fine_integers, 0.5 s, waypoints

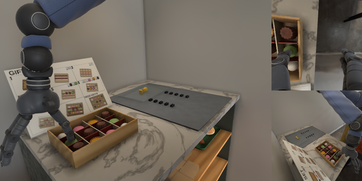R 518 -604 926, 15 9 -98, 81 55 17, 152, tips 0 -93 176, 15 91 178, -15 90 179. Base. Camera 308 -107 1225, -18 -94 -30, -98 21 -6
51757,-60353,92619,14259,26881,2288,15230,0,-9315,17574,1517,9052,17847,-1517,9020,17858,0,0,0

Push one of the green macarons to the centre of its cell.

51798,-60063,94703,14350,26691,2749,15230,0,-8956,17778,1517,8961,17851,-1517,8965,17860,0,6,2
